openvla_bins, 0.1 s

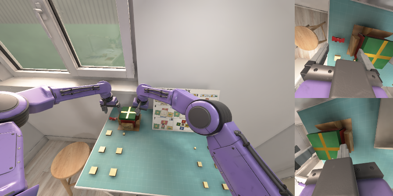R -68 105 685, -26 69 68, 96 24 13, 0. L -242 95 696, 3 73 69, 100 2 -7, 92. Base. Camera 626, 0 -77 -64

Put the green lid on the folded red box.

128 128 128 128 128 128 0 128 128 128 128 128 128 254 128 128 128
